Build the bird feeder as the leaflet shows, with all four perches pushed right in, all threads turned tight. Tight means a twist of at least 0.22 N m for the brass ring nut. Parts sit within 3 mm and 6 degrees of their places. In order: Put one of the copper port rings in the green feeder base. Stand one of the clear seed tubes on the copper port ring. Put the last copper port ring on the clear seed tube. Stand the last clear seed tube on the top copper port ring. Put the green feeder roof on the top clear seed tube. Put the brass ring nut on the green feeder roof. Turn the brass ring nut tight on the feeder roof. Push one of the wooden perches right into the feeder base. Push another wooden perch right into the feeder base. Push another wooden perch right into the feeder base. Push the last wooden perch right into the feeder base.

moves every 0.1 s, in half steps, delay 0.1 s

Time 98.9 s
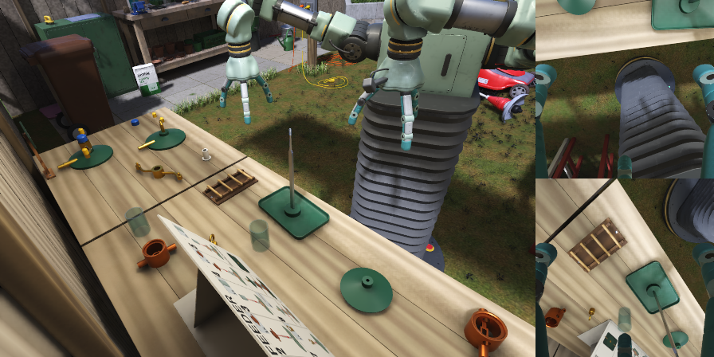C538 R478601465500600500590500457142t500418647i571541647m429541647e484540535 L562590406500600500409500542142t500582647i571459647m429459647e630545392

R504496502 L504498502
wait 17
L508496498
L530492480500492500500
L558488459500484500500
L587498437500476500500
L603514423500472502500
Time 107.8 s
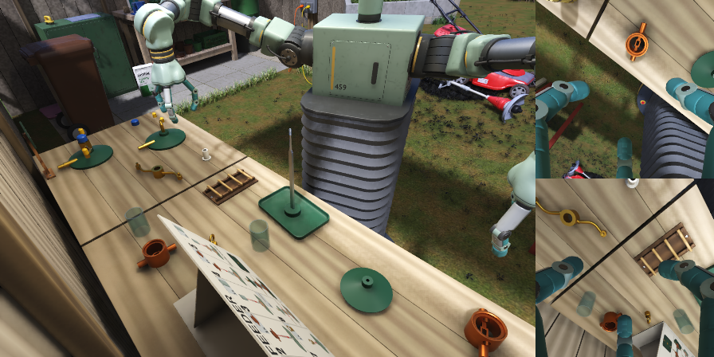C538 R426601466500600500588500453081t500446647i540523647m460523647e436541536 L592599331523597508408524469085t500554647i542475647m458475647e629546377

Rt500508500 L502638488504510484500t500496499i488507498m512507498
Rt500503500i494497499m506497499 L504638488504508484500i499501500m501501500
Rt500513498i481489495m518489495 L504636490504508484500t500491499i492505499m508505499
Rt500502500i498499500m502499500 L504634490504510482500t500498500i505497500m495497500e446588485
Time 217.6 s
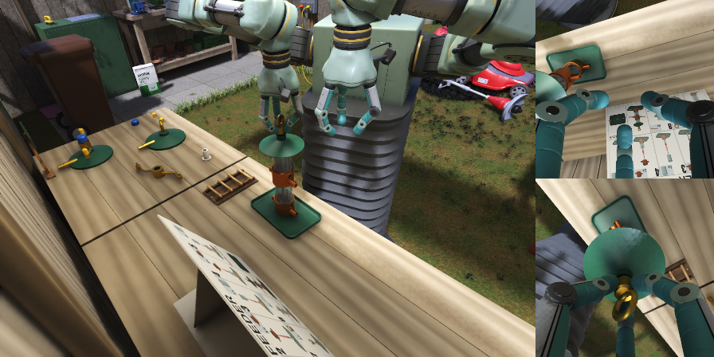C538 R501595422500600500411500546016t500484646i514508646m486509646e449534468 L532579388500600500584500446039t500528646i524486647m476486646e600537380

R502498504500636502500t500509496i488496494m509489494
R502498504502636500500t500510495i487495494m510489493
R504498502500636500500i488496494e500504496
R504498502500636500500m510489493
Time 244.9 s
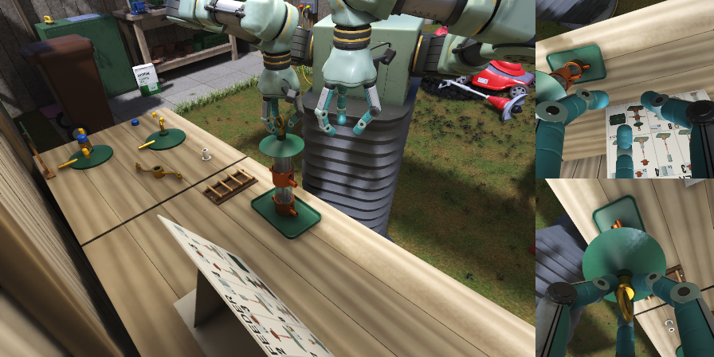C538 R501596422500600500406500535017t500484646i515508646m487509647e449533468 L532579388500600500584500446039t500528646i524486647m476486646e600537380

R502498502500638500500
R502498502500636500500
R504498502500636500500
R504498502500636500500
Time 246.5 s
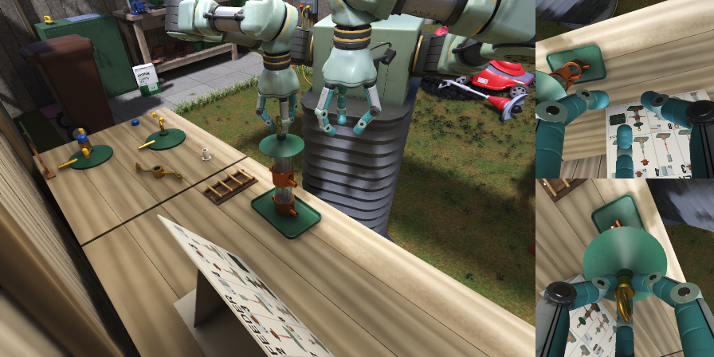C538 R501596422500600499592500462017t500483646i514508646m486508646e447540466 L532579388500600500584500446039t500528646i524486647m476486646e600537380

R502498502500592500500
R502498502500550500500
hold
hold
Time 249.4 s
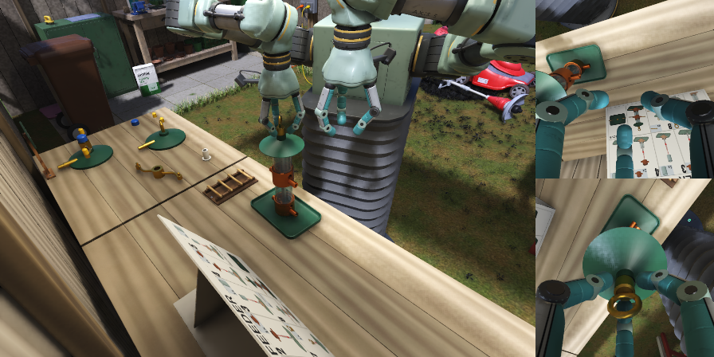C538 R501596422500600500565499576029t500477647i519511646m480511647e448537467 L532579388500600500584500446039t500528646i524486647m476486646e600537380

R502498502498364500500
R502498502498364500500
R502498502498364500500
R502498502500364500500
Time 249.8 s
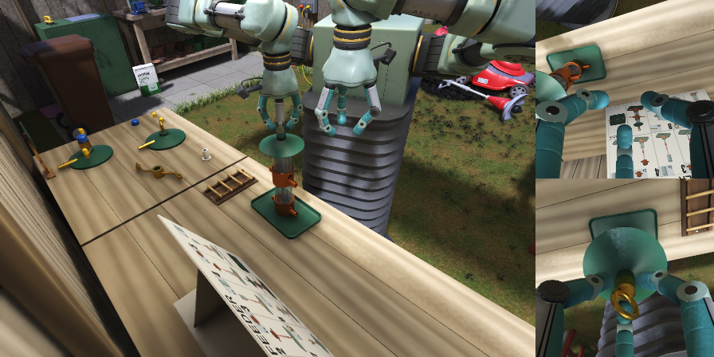C538 R502596422500600500492500600029t500477647i519511646m480511647e448536467 L532579388500600500584500446039t500528646i524486647m476486646e600537380

R502498502500364500500
R502498502500364500500
R502498502500364500500e506488502
R502498502500362500500
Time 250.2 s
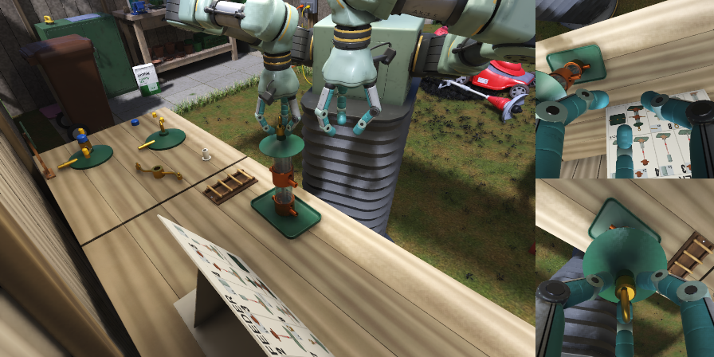C538 R502596422500600500423500564029t500477647i519511646m480511647e449535468 L532579388500600500584500446039t500528646i524486647m476486646e600537380

R502496502500362500500
R502496502500364500500
R502498502500364500500
R502498502500364500500
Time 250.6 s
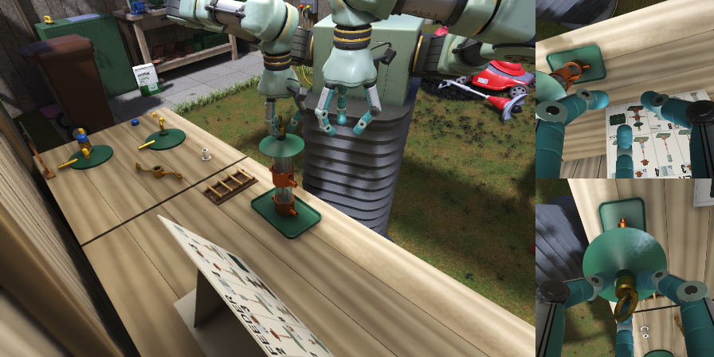C538 R502596422500600500401500490029t500477647i519511646m480511647e450533468 L532579388500600500584500446039t500528646i524486647m476486646e600537380

R502498502500364500500
R500498502500364500500
R500498502500364500500
R502498502500364500500
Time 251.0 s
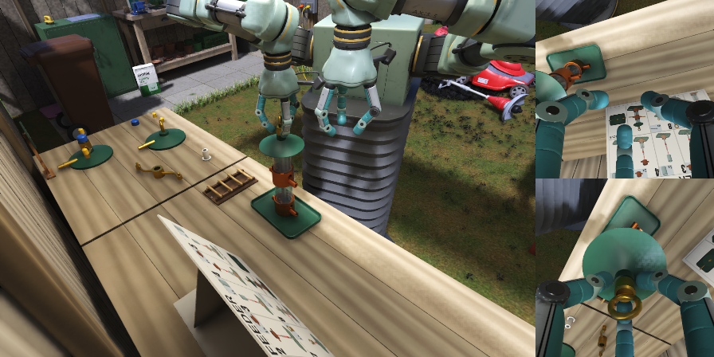C538 R502596422500600500437500422029t500477647i519511646m480511647e450532469 L532579388500600500584500446039t500528646i524486647m476486646e600537380

R502496502500364500500
R502498502500388500500
R502498502500430500500
R502498502500468500500
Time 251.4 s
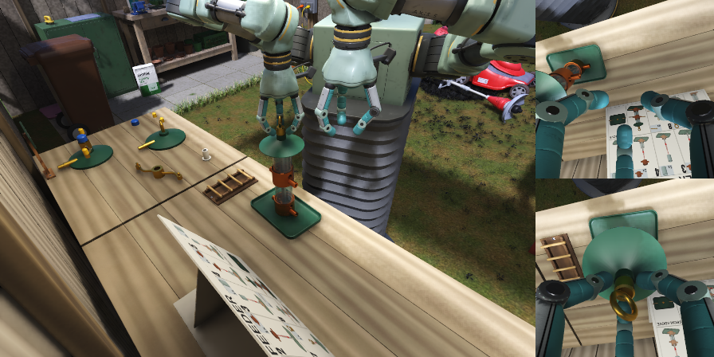C538 R501596422500600500509500400029t500477647i519511646m480511647e450531469 L532579388500600500584500446039t500528646i524486647m476486646e600537380

hold
hold
hold
hold
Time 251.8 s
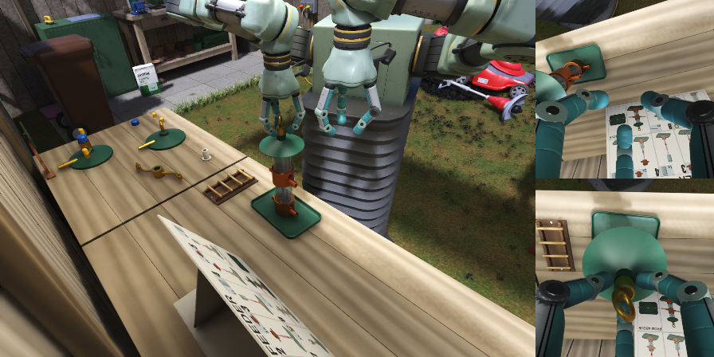C538 R501596422500600500523500403029t500477647i519511646m480511647e450531469 L532579388500600500584500446039t500528646i524486647m476486646e600537380

R502496504t500504500i497498500m504498500
Rt500505500i496498500m505497500
Rt500505500i496498500m505497500
Rt500505500i496498500m505497500
Rt500505500i496498500m501500499
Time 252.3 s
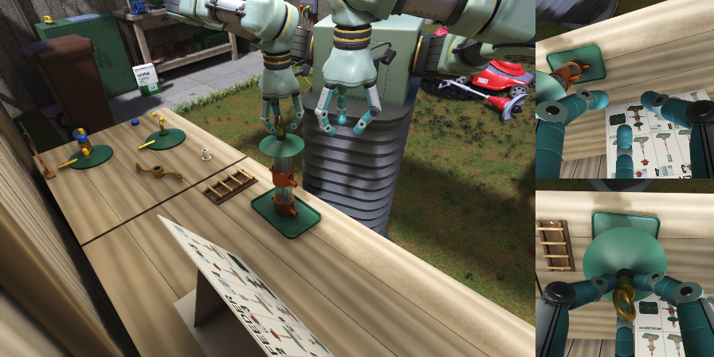C538 R501596422500600500523500403020t500482647i516509646m484509647e450531469 L532579388500600500584500446039t500528646i524486647m476486646e600537380

R502498502t500501500i496497500
Rt500504498i495497498m507496497
Rt500507496i492495495m512492495
R502498502500508500500t500508496i491495494m513492494
R502498502500544500500m512493494
R502498502500586500500
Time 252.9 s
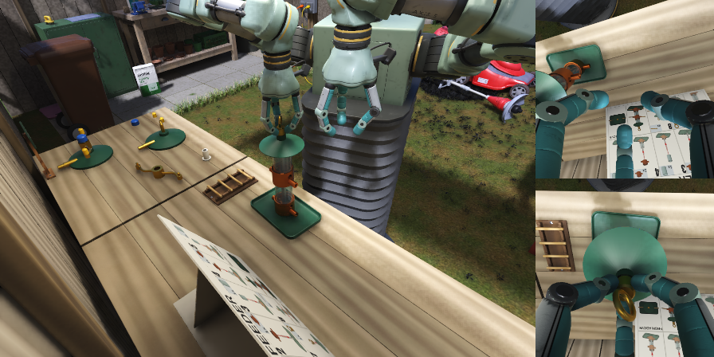C538 R501596422500600500522500402016t500484647i514508646m485508647e450531469 L532579388500600500584500446039t500528646i524486647m476486646e600537380

R502498502500618500500
R502498502500632500500i490497495m510493495e500502498
R502498502500636500500
R502498502500636500500
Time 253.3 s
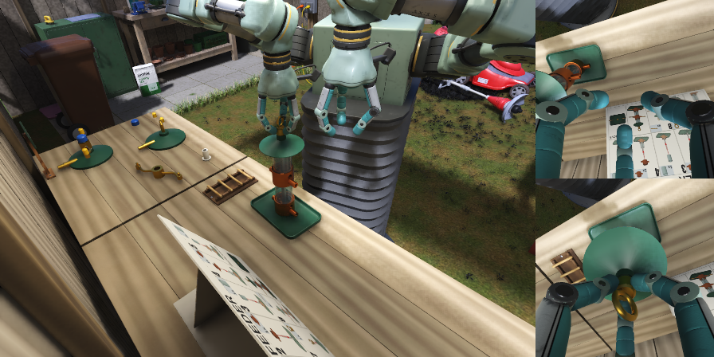C538 R501596422500600500465500406016t500485646i515507646m486509647e450532469 L532579388500600500584500446039t500528646i524486647m476486646e600537380

R502498502500636500500
R502498502500636500500
R502498502500636500500
R502498502500636502500i488497495m509492495
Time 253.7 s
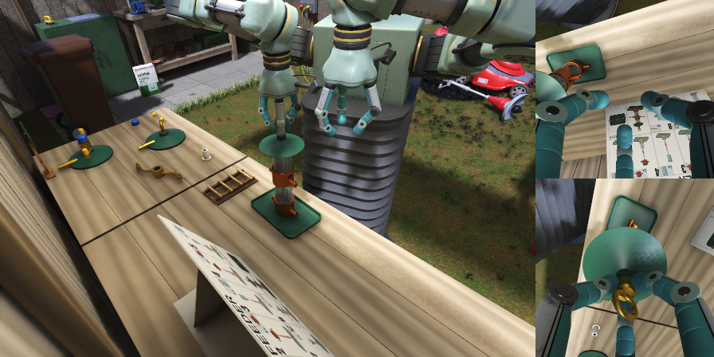C538 R501596422500600500409500459016t500485646i515507646m486509647e450532469 L532579388500600500584500446039t500528646i524486647m476486646e600537380

R502498502500636502500
R502498502500636502500
R502498502498638500500
R502498504498638500500
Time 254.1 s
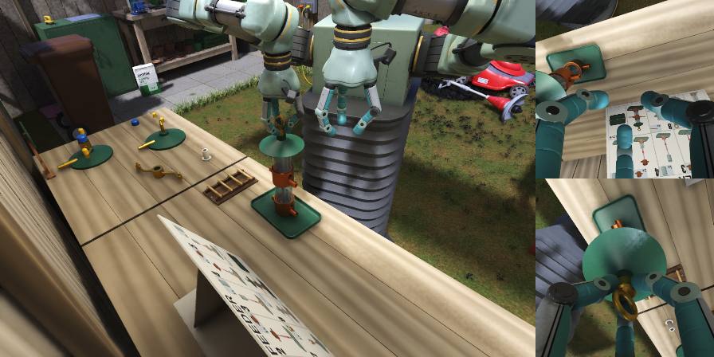C538 R502596422500600501406500535016t500485646i515508646m486509647e449533468 L532579388500600500584500446039t500528646i524486647m476486646e600537380

R502498504500636500500
R502498504500636500500
R502498504500636500500t500509496i487497494m510492494e500504496
R502498504500636500500i485496493m511491493
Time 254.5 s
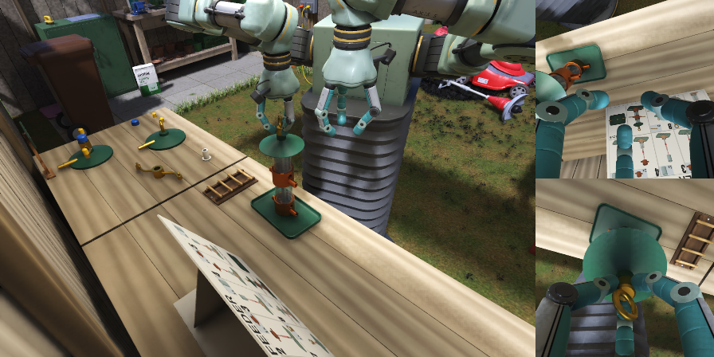C538 R501596422500600500460500592016t500484646i515508646m486508647e448535468 L532579388500600500584500446039t500528646i524486647m476486646e600537380

R502498504500636500500i487497494m510492494
R502498504500636500500t500510495i486497493m511492494
R502498504500636500500t500511495i484496493m513491493
R502498502500636500500i485496493
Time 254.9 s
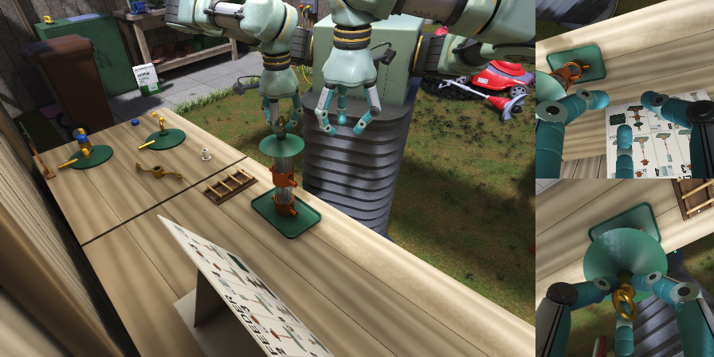C538 R501596422500600500537500593016t500484646i514508646m486508647e448536468 L532579388500600500584500446039t500528646i524486647m476486646e600537380

R502498502500638500500
R504498502500638500500
R504498502500636500500t500507496i489498495m509494495
R504498502500636500500t500508496m510493495
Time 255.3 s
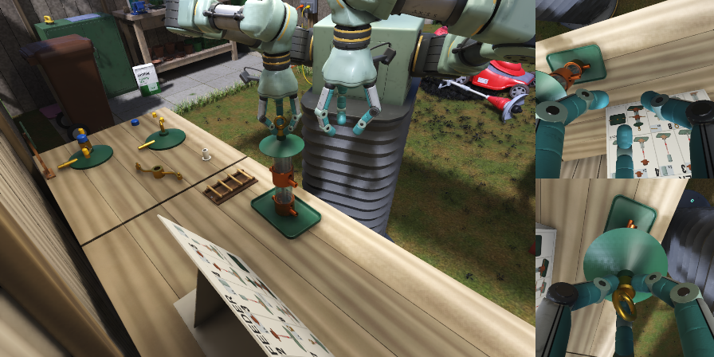C538 R501597422500600500592500539016t500485646i514508646m485508647e447538467 L532579388500600500584500446039t500528646i524486647m476486646e600537380

R504498502500636500500t500509496i487497494m512493494
R504498502500636500500t500508496i489498495m510494495
R502498502500636500500
R504498502500630500500t500509496i487497494m512492494e498512494
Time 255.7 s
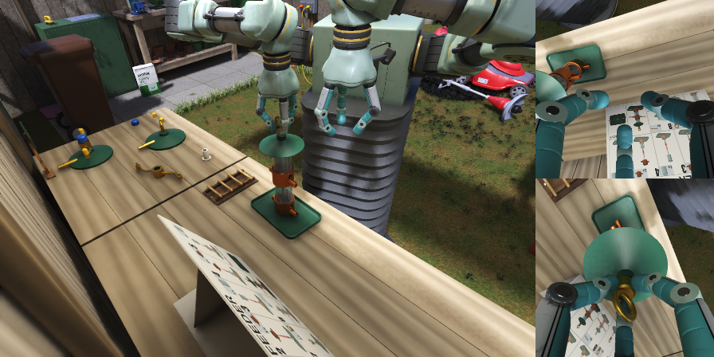C538 R501597422500600500592500462016t500484646i514508646m485508647e447540466 L532579388500600500584500446039t500528646i524486647m476486646e600537380

R502498502500592500500t500507497i489498495m510493495
R502498502500550500500
hold
Rt500508496i487497494m511492494
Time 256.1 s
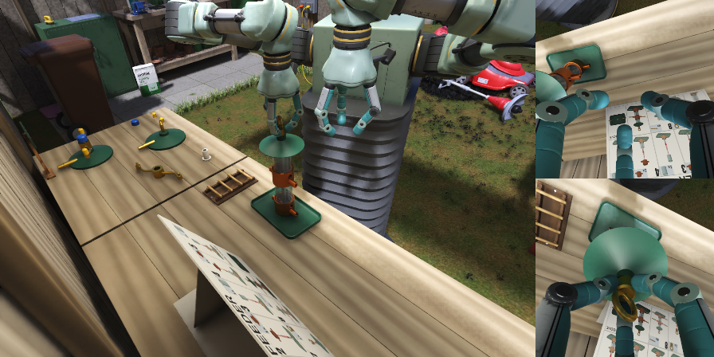C538 R501597422500600500556500417016t500485646i514508646m485508647e447542465 L532579388500600500584500446039t500528646i524486647m476486646e600537380

Rt500510496i486496494m512491494
Rt500511495i485496492m514491492
Rt500505498i492498497m507495497
Rt500499500i500499500m500499500
Rt500498500i501501500m499501500
Rt500497500i502502500m498501500
Rt500496500i503502500m497502500
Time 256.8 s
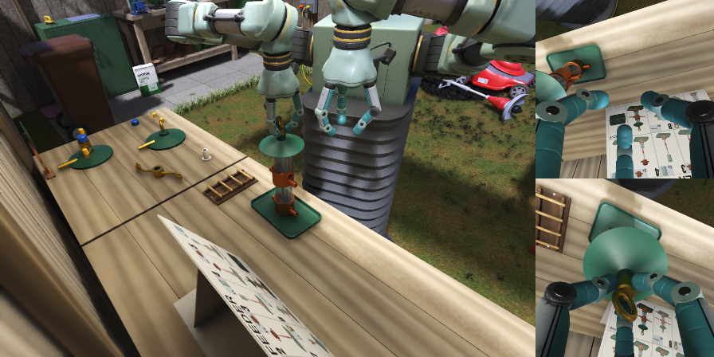C538 R501597422500600500554500416020t500483646i516508646m484509647e447542465 L532579388500600500584500446039t500528646i524486647m476486646e600537380

Rt500496500i503502500m497502500
Rm497502500
Rt500498500
Ri501501500
hold
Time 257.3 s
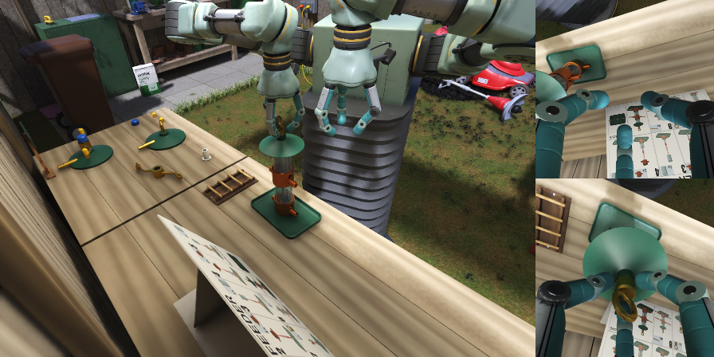C538 R501597422500600500554500416028t500478646i519510646m480511647e447542465 L532579388500600500584500446039t500528646i524486647m476486646e600537380

R502496502500476500500m500500499
R502496502500434500500
R502498502500394500500
R502498502500372500500
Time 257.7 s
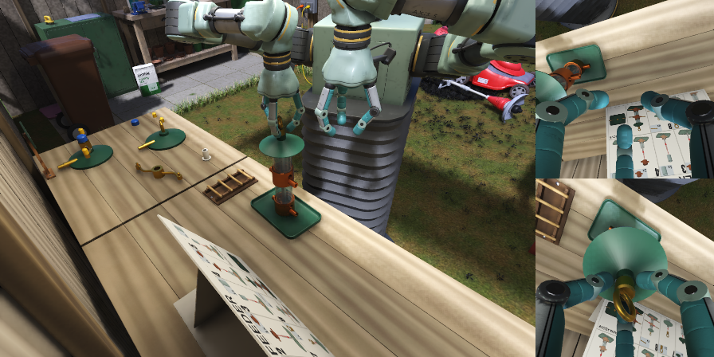C538 R501596422500600500571500429029t500478646i519511646m480511646e447541466 L532579388500600500584500446039t500528646i524486647m476486646e600537380

R502498502500366500500
R502496502500364500500
R502498502500362500500
R502498502500362500500
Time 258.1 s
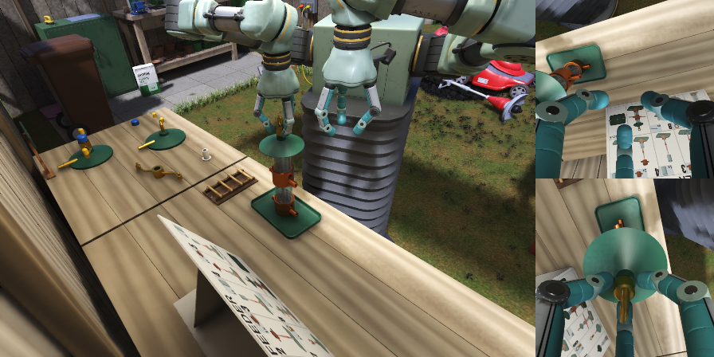C538 R501597422500600500600500499029t500478646i519511646m480511646e447539466 L532579388500600500584500446039t500528646i524486647m476486646e600537380

R502498502500362500500
R502498502500362500500
R502498502500386500500
R502498502500428500500
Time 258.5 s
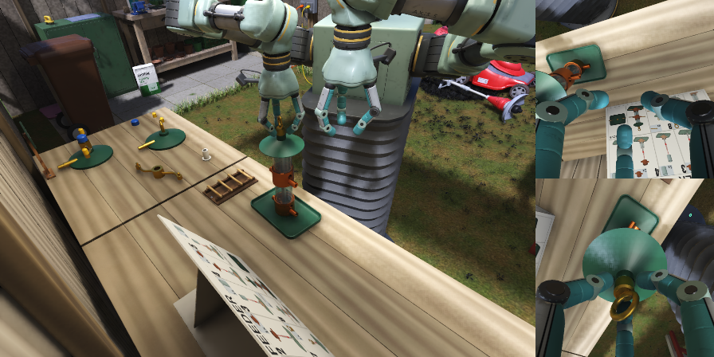C538 R501597422500600500571500571029t500478646i519511646m480511646e448538467 L532579388500600500584500446039t500528646i524486647m476486646e600537380

hold
hold
hold
hold
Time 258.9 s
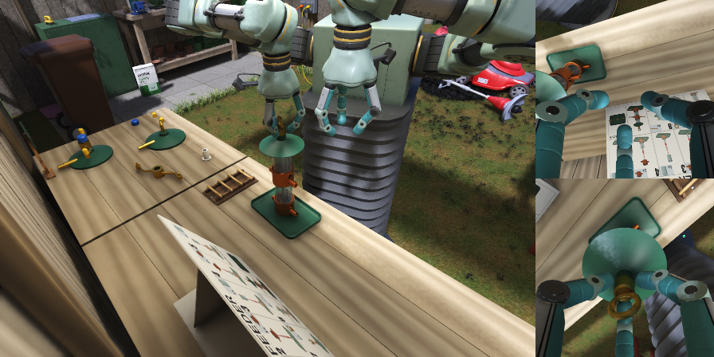C538 R501597422500600500553499585029t500478646i519511646m480511646e448537467 L532579388500600500584500446039t500528646i524486647m476486646e600537380

R504496502
Rt500504500i497498500m503498500
Rt500505500i496498500m504498500
Ri496498500
Rt500505500i496498500m504498500
Rt500499500i496498500m504498500
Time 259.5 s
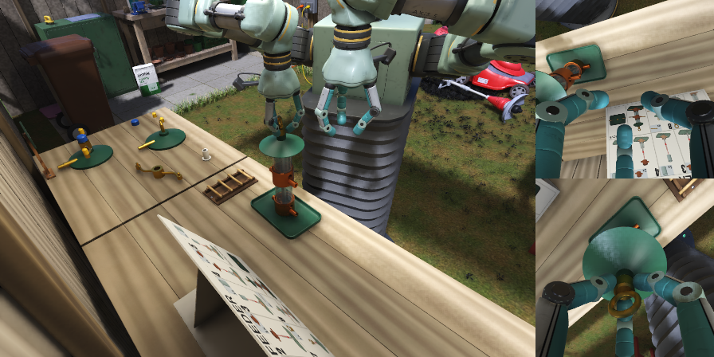C538 R502596422500600500554500584021t500482647i516509647m484509646e448537467 L532579388500600500584500446039t500528646i524486647m476486646e600537380

Rt500499500i499500500m504498500
Rt500504498i496498498m503498498
Rt500511496i489494494m510494494
Rt500513495i486492492m513493492
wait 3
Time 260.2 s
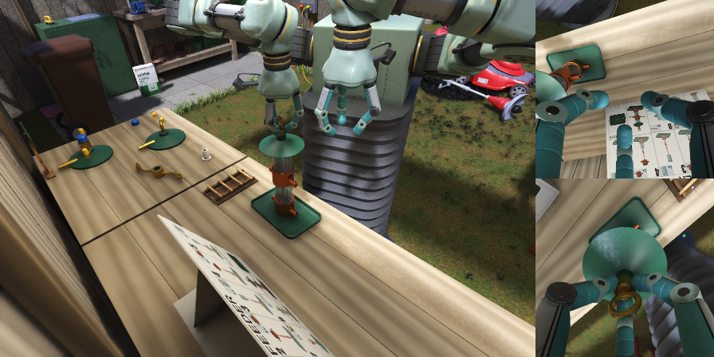C538 R502597422500600500554500584016t500484646i514508646m487508646e448537467 L532579388500600500584500446039t500528646i524486647m476486646e600537380

R502500502t500516491i480488487m519489488
R502502502t500522488i473485481m525485482
R502504502t500522487i473485480m526485481
R502506502m526484481
R504508502500504500500t500525485i470483477m528482477
R504506502500512500500t500527483i467482474m531480474
R504506502500520500500t500530480i465480469m533478470
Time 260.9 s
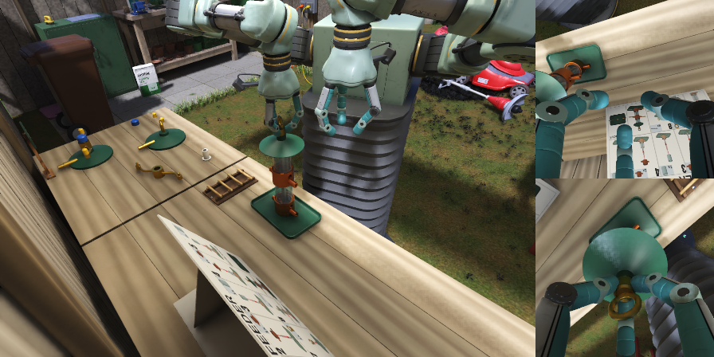C538 R501597422500600500554500584015t500485646i513508645m488509645e448537467 L532579388500600500584500446039t500528646i524486647m476486646e600537380

R502506502500524500500
R502506502500526500500
R502506502500526500500i464482470m532477471
R504506502502528500500
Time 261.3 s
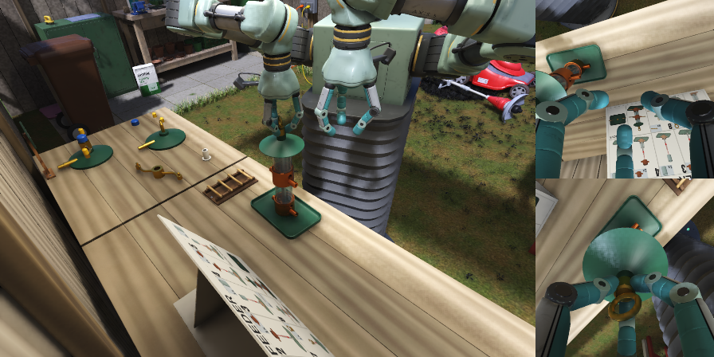C538 R501597422500600500564500577014t500485645i513507645m489510645e448538467 L532579388500600500584500446039t500528646i524486647m476486646e600537380

R504506502502528500500
R504506502502528500500
R504506502500526500500
R504506502500522500500m530475471
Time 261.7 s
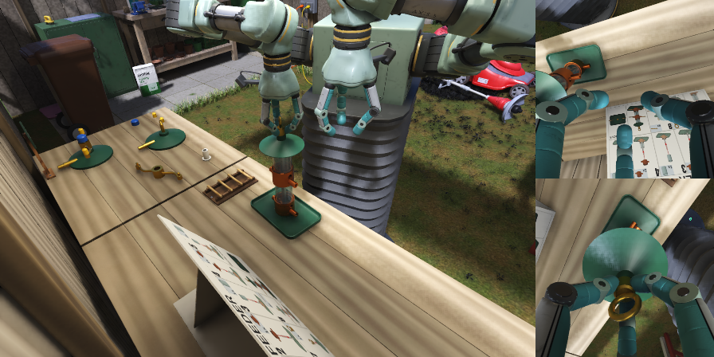C538 R501597422500600500575500566014t500485645i513507645m489510645e448538466 L532579388500600500584500446039t500528646i524486647m476486646e600537380

hold
hold
Ri463483470m530475471
hold
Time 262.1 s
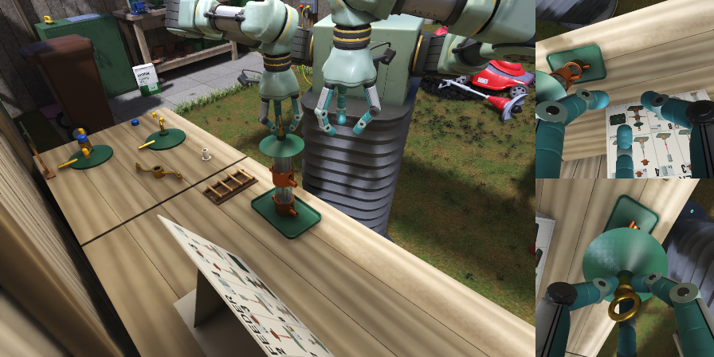C538 R501597422500600500581500559014t500485645i513507645m489510645e448538466 L532579388500600500584500446039t500528646i524486647m476486646e600537380

hold
R504506502500506500500
R504506502500514500500
R504506502500522500500
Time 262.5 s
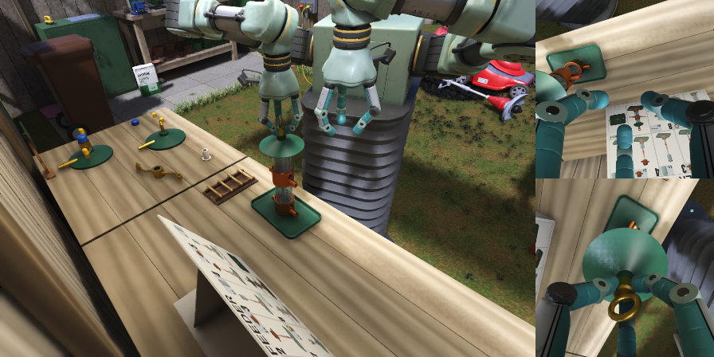C538 R501597422500600500581500558014t500485645i513508645m489510645e448538466 L532579388500600500584500446039t500528646i524486647m476486646e600537380

R504506502500526500500i463483470m530474471
R504506502500528500500
R504506502500528500500
R502506502502528498500
